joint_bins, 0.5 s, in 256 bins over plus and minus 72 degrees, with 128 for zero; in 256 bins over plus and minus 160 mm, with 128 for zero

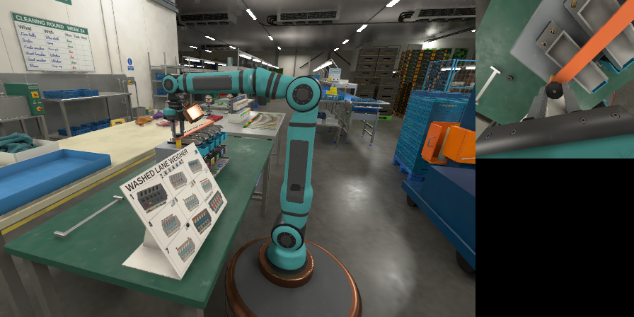R joints -56 -4 98 0 86 -150, 370 459 265, 1 0 -100, 44 -90 0, 29. Base. Camera -708 438 531, 91 -23 -34, -24 -97 2

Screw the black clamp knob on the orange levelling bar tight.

128 128 128 128 128 153 37 128 128 128
